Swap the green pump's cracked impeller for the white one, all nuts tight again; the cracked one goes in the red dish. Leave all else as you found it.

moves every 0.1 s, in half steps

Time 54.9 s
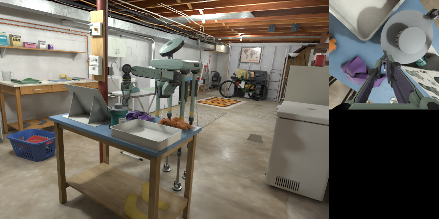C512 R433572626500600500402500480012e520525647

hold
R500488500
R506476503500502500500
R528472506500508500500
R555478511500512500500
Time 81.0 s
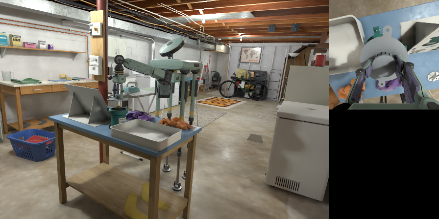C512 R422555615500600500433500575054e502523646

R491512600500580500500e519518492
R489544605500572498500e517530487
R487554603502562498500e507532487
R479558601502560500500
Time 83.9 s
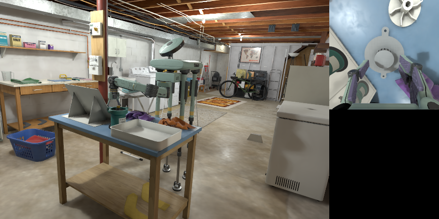C512 R397597679500600500589501546074e478549641

R516422451500552500500e532454501
R526426430500562500500e546452500
R531434416500564500500e560448501
R534442407500564498500e554466501
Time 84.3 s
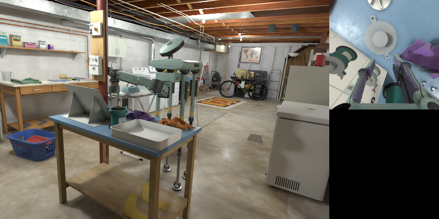C512 R403582665499600500600501505042e487540641

R535450403500562498500e550482498
R535456399500562500500e546478502
R535462401498558500500e542478504
R535462401498558500500e532492501
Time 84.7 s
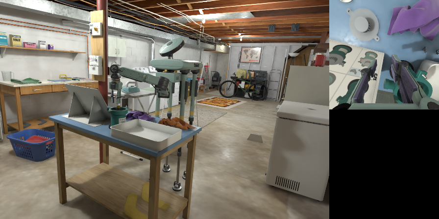C512 R410573644500600500593500462037e497535641

R537466399500558500500e528488502
R535470399500556500500e524478506
R535470399498554500500
R535472403498552500500
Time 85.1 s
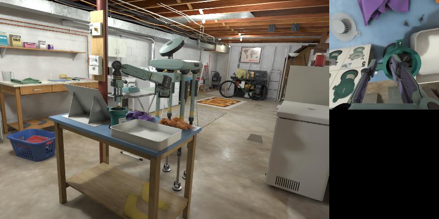C512 R417566623500600501571501429037e501532642

R532478410498548500500
R524484432498536500500
R516490453498524500500
R506496476498514500500
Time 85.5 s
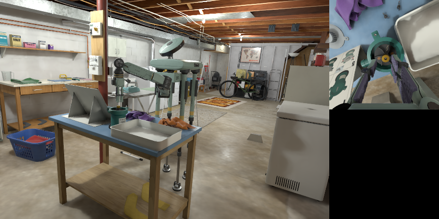C512 R422563610499600501552501415037e501533641

R501500492
hold
hold
hold
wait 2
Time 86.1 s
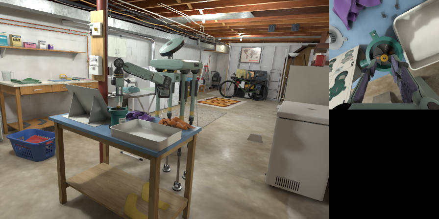C512 R422563610500600500552500414037e501533641

R500512500
R500528500
R500538500
R500538500
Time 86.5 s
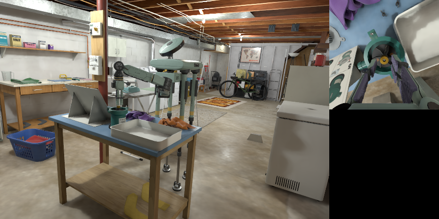C512 R422568610500600500552500414037e502535641

R500532500
R500526500500500500463
R500514500
hold
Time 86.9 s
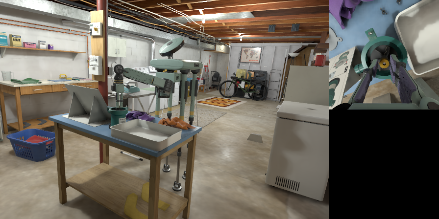C512 R422573610500600500552500414026e503538640

hold
hold
hold
hold
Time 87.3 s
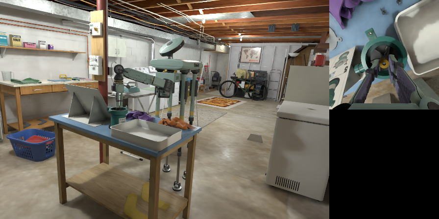C512 R422573610500600500552500414022e503538640

hold
R500500500500492500500
R500500500500450500500
R500500500500406500500
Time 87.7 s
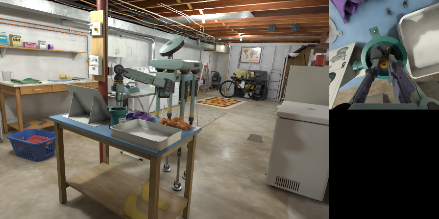C512 R422573610500600500569500428022e504538640

R500500500500380500500
R500500500500376500500
R500500500500374500500
R500500500500374500500
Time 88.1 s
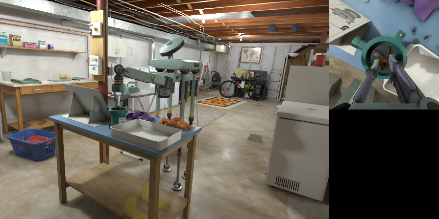C512 R422573610500600500600500509022e504534641

R498500500500376500500
R500500500500378500500
R500500500500374500500
R500500500500374500500
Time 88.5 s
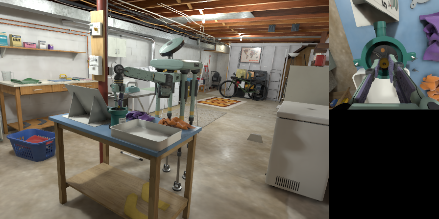C512 R422573610500600500556500583022e505530643

R500500500500378500500e499470512
R500500500500378500500
R500500500500374500500e500492504
R500500500500376500500
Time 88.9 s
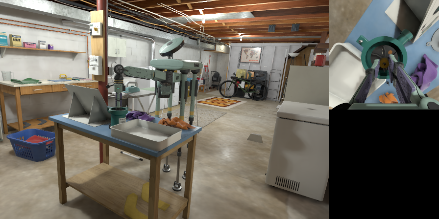C512 R422572610500600500473500596022e505525645

R500500500500374500500e500502500
R500500500500374500500e500504498
R500500500500376500500
R500500500500374500500e502502500
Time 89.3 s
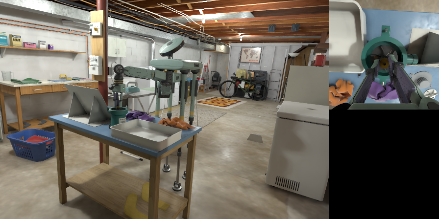C512 R422572610500600500408500540022e505525645

R500500500500374500500
R500500500500374500500e500500500
R500500500500374500500e502504498
R500500500500374500500
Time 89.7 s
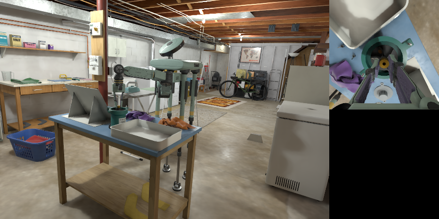C512 R422572610500600500411500455022e505525645

R500500500500374500500e502506498
R500500500500374500500
R500500500500376500500e502492504
R500500500500384500500
